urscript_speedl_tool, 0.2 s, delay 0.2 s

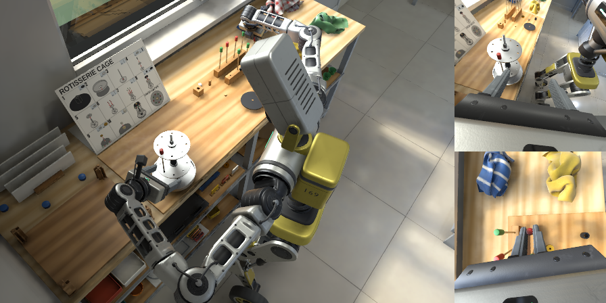R 205 1098 1448, 25 86 44, 87 0 -50, 12. L -123 964 592, 43 57 69, 85 0 -53, 80. Base. Camera 1276, 5 81 58, 100 -7 0

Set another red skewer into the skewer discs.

speedl(in_tool([0.092, 0.050, -0.176, 0.16, -0.01, -0.26]), a=5) # right
rq_move(255) # right
speedl(in_tool([0.000, 0.000, 0.000, 0.00, 0.00, 0.00]), a=5) # left
rq_move(70) # left
set_base([0.000, 0.000, 0.00])
